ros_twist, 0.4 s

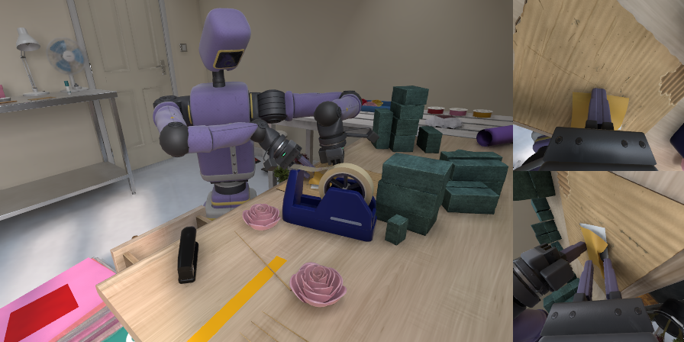R 278 241 191, 27 74 -62, -21 -58 -79, 16. L 303 324 176, 8 22 -97, 93 -35 0, 0. Camera 1005 76 498, -93 3 -38, 5 100 -5

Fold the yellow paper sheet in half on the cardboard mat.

right_twist: {linear: {x: 0.008, y: 0.025, z: -0.012}, angular: {x: 0.00, y: 0.00, z: -0.01}}
right_gripper: {position: 0.013}
left_twist: {linear: {x: 0.003, y: 0.001, z: 0.020}, angular: {x: 0.00, y: 0.00, z: 0.00}}
left_gripper: {position: 0.033}
